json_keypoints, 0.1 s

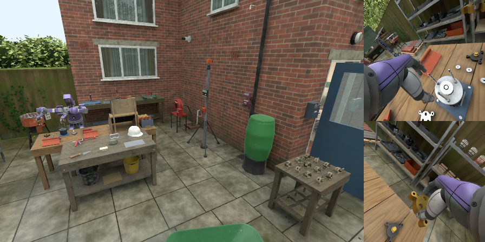R 489 -439 1037, 2 -5 -100, 33 -94 6, 42, tips 16 17 125, 24 76 126, 6 72 126, -10 43 56. L 525 -106 999, 4 -5 -100, -84 54 -6, 67, tips 15 -6 125, 24 -88 126, 6 -88 125, -10 -41 65. Base. Camera 4045 544 2097, -85 40 -34, 42 91 1
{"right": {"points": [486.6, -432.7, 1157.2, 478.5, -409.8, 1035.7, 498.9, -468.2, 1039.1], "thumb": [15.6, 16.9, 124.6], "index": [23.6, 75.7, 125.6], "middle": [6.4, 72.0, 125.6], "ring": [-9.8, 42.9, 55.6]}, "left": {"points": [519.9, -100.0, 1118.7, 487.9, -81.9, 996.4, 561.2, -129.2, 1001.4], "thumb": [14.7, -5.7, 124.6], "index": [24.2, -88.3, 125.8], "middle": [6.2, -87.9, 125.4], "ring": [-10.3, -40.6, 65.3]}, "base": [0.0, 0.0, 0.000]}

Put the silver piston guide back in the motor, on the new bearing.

{"right": {"points": [486.4, -431.6, 1159.3, 480.8, -416.1, 1038.2, 496.1, -460.1, 1040.8], "thumb": [15.7, 40.9, 119.6], "index": [21.8, 64.4, 123.5], "middle": [6.4, 60.4, 121.6], "ring": [-9.8, 42.9, 55.5]}, "left": {"points": [534.2, -56.8, 1102.7, 501.9, -38.6, 980.3, 576.1, -86.6, 985.5], "thumb": [14.7, -5.1, 124.5], "index": [24.1, -88.9, 125.8], "middle": [6.1, -88.5, 125.3], "ring": [-10.3, -40.6, 65.7]}, "base": [0.0, 0.2, 0.000]}
